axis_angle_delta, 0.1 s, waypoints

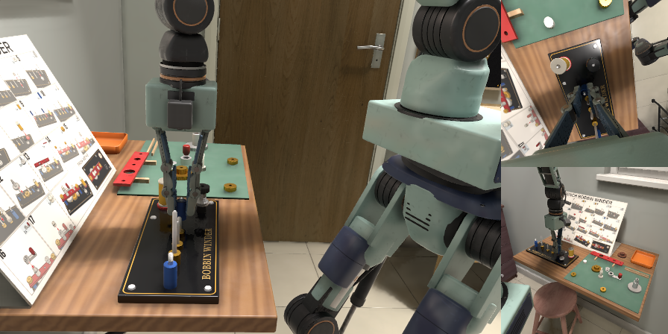R 491 -64 854, 0 0 -100, -91 41 0, 15. Base. Camera 689 492 1137, -46 -81 -35, -88 47 7

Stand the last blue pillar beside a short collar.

position: 0.0 0.0 -0.3; rotation: -0.69 0.14 0.71 0.5; gripper: 1.0
base: 0.0 0.0 0.0
